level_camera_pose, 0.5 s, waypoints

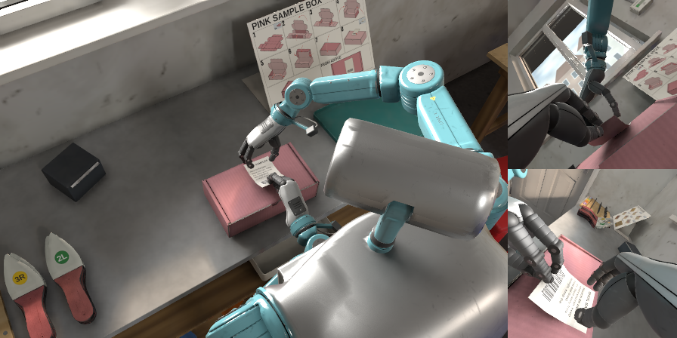R 18 1036 739, 0 100 -9, -95 -3 -32, 44, tips 15 17 124, 21 76 125, 4 76 125. L 55 1039 670, -43 50 75, 25 87 -43, 0, tips 15 -40 123, 21 -50 125, 4 -53 124. Base. Camera 1931, 0 82 57, 100 0 0
R505759435500600491405497468044t500500500i500500500m500500500 L514760418457550575525587457000t500500500i500500500m500500500 B500500500

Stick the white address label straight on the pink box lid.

R505759435500600491405497469044 L515760416455550574526587457000t501491497i500507496m500502499
